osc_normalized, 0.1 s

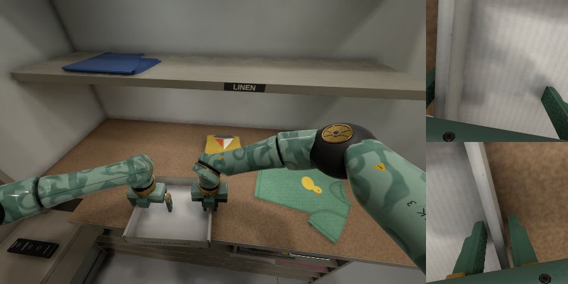R 445 47 30, 0 -1 -100, 5 -100 1, 25. L 433 252 16, 0 2 -100, 4 -100 -2, 109. Base. Head 6 40. Camera 150 9 582, 76 7 -64, 10 -100 0

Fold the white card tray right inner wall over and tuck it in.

[-0.002, 0.004, 0.048, 0.007, -0.002, 0.000, 0.54, 0.000, 0.000, 0.000, 0.000, 0.000, 0.000, -1.00, 0.000, 0.000, 0.000, 0.000, 0.000]
